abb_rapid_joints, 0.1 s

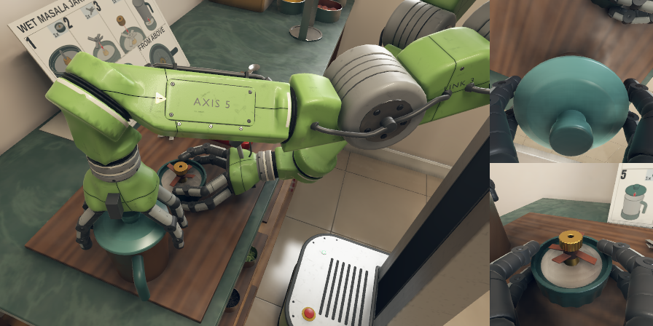R joints -61 11 31 15 62 46 20, 505 254 42, 90 35 -26, 37 -93 0, 69, tips 18 -46 147, 18 39 146, -18 55 147, -18 -55 146. L joints 29 2 55 41 42 -122 37, 498 429 96, 0 0 -100, -92 -40 0, 124, tips 19 71 146, 18 -68 146, -18 -69 147, -18 68 147. Torso joints 841. Base. Camera 262 664 568, 20 -67 -71, -93 -35 7
T_ROB_R: MoveAbsJ [-61.3,11.3,31.4,14.9,62.0,46.5,20.4], vmax, fine, tool0;
T_ROB_R: g_MoveTo 69.4;
T_ROB_R: Set_thumb [18.4,-46.3,147.1];
T_ROB_R: Set_index [18.4,39.2,146.3];
T_ROB_R: Set_middle [-18.4,54.6,146.7];
T_ROB_R: Set_ring [-18.4,-54.8,146.4];
T_ROB_L: MoveAbsJ [29.0,2.4,55.3,40.7,42.1,-121.9,36.7], vmax, fine, tool0;
T_ROB_L: g_MoveTo 123.9;
T_ROB_L: Set_thumb [18.7,71.4,145.9];
T_ROB_L: Set_index [18.4,-68.5,146.5];
T_ROB_L: Set_middle [-18.4,-69.4,146.5];
T_ROB_L: Set_ring [-18.4,67.7,146.9];
Set_torso [840.8];
Set_base [0.0,0.0,0.0];

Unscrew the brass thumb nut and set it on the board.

T_ROB_R: g_MoveTo 0.0;
T_ROB_R: Set_thumb [18.4,-0.8,132.9];
T_ROB_R: Set_index [18.4,-21.4,114.3];
T_ROB_R: Set_middle [-18.4,-19.3,117.2];
T_ROB_R: Set_ring [-18.4,19.6,116.9];
T_ROB_L: g_MoveTo 125.2;
T_ROB_L: Set_thumb [18.7,70.7,146.4];
T_ROB_L: Set_index [18.4,-69.5,146.4];
T_ROB_L: Set_middle [-18.4,-70.4,146.5];
T_ROB_L: Set_ring [-18.4,70.1,146.8];
Set_base [0.1,0.1,0.0];
